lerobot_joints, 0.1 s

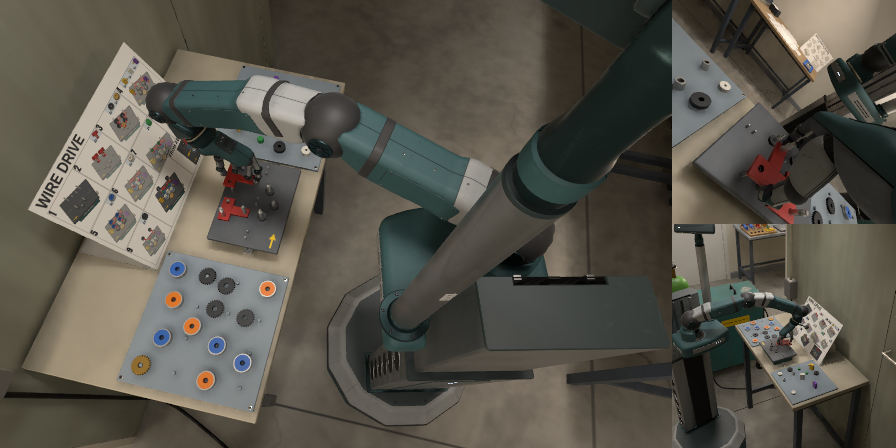R joints -66 69 47 101 169, 293 502 966, -11 3 -99, -26 -97 0, 43, tips 15 6 124, 15 85 125, 6 44 66. Torso joints 728. Base. Camera -196 330 1827, 39 -5 -92, -2 -100 5
{"j1.pos": -65.9, "j2.pos": 69.2, "j3.pos": 46.9, "j4.pos": 101.3, "j5.pos": 168.7, "grip.pos": 45, "thumb_x.pos": 15.4, "thumb_y.pos": 6.4, "thumb_z.pos": 124.1, "index_x.pos": 15.3, "index_y.pos": 85.1, "index_z.pos": 124.9, "middle_x.pos": 6.2, "middle_y.pos": 43.6, "middle_z.pos": 66.0, "t1.pos": 728.3, "forward.pos": 0.0, "left.pos": 0.0, "turn_left.pos": 0.0}

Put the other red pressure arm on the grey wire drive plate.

{"j1.pos": -65.8, "j2.pos": 69.5, "j3.pos": 46.6, "j4.pos": 101.2, "j5.pos": 168.7, "grip.pos": 30, "thumb_x.pos": 15.6, "thumb_y.pos": 12.7, "thumb_z.pos": 124.1, "index_x.pos": 15.8, "index_y.pos": 77.9, "index_z.pos": 124.8, "middle_x.pos": 6.2, "middle_y.pos": 43.6, "middle_z.pos": 65.9, "t1.pos": 728.3, "forward.pos": 0.1, "left.pos": 0.0, "turn_left.pos": 0.0}
